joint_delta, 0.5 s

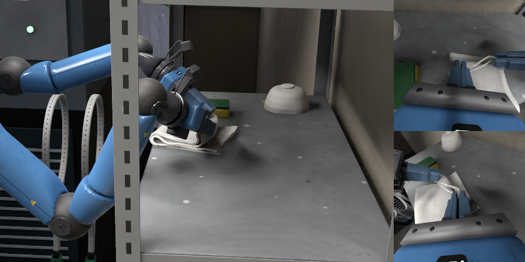R joints 53 42 113 55 -107 156, 532 -533 1423, 85 16 -50, 18 -98 0, 7. L joints -48 78 33 19 -56 158, 610 -453 1425, 34 -77 -54, -92 -40 -1, 4. Torso joints 843. Camera -360 -1473 1885, 64 69 -34, 74 -67 2

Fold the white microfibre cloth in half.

R505508499518510509493 L499508496494498511496
